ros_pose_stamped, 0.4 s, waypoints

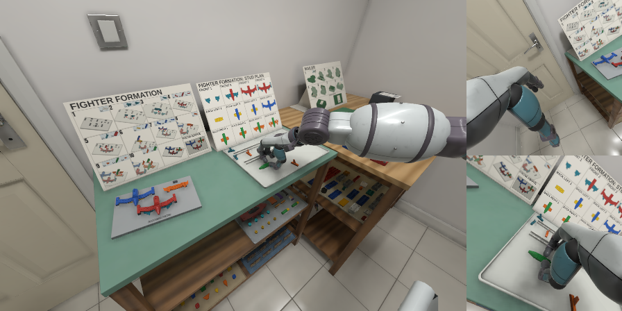R 631 -474 8, 7 0 -100, 100 3 7, 0, tips 24 43 134, 27 74 136, 9 54 86. L 541 346 244, 0 0 -100, -100 0 0, 119, tips 22 14 152, 30 -130 154, 6 -130 154. Base. Head -34 36. Camera 250 -49 449, 68 -45 -58, -55 -83 0
right_pose: {position: {x: 0.6306, y: -0.4736, z: 0.0080}, orientation: {x: 0.697, y: 0.716, z: 0.025, w: 0.025}}
right_gripper: {position: 0.0003}
right_thumb: {thumb_x: 0.0241, thumb_y: 0.0435, thumb_z: 0.1338}
right_index: {index_x: 0.0270, index_y: 0.0740, index_z: 0.1358}
right_middle: {middle_x: 0.0090, middle_y: 0.0544, middle_z: 0.0855}
left_pose: {position: {x: 0.5407, y: 0.3456, z: 0.2437}, orientation: {x: 0.707, y: -0.707, z: 0.000, w: 0.000}}
left_gripper: {position: 0.1190}
left_thumb: {thumb_x: 0.0216, thumb_y: 0.0136, thumb_z: 0.1519}
left_index: {index_x: 0.0299, index_y: -0.1296, index_z: 0.1536}
left_middle: {middle_x: 0.0058, middle_y: -0.1301, middle_z: 0.1545}
base: {forward: 0.0000, left: 0.0000, turn_left: 0.000}
head: {pan: -0.587, tilt: 0.623}

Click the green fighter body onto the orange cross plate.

right_pose: {position: {x: 0.6320, y: -0.4696, z: 0.0291}, orientation: {x: 0.694, y: 0.719, z: 0.025, w: 0.024}}
right_gripper: {position: 0.0000}
right_thumb: {thumb_x: 0.0250, thumb_y: 0.0479, thumb_z: 0.1317}
right_index: {index_x: 0.0278, index_y: 0.0692, index_z: 0.1336}
right_middle: {middle_x: 0.0090, middle_y: 0.0543, middle_z: 0.0800}
left_pose: {position: {x: 0.5407, y: 0.3454, z: 0.2439}, orientation: {x: 0.707, y: -0.707, z: 0.000, w: 0.001}}
base: {forward: 0.0000, left: 0.0001, turn_left: 0.000}
head: {pan: -0.585, tilt: 0.624}
